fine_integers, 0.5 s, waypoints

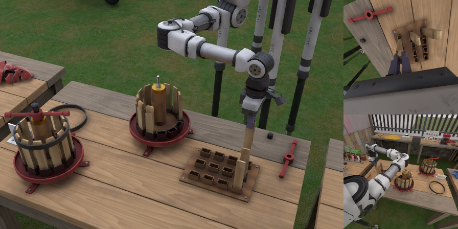R 535 410 215, 0 0 -100, 91 42 0, 8. Base. Camera 1329 1016 1016, -48 -62 -62, -79 61 -1
53451,41034,21476,16845,26498,53,784,0,0,0

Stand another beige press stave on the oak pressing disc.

58917,32277,23396,25950,17665,-6,0,11,6,1
